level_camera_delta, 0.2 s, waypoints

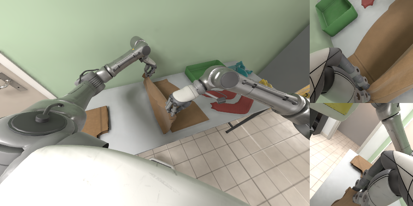R 84 427 246, -27 96 -9, -91 -28 -29, 0, tips 17 40 134, 25 54 136, 5 54 135, -11 51 132. L -49 520 624, -27 96 -9, -91 -28 -30, 1, tips 16 -38 134, 25 -53 135, 6 -56 136, -11 -51 131. Base. Head 20 54. Camera 1455, 0 82 58, 100 0 0

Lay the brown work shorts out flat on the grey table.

R523502508499500502500t504532485i495481491m501491495r500500500 L513500504499500503499t504466485i495519491m499510494r500499500 B500500500
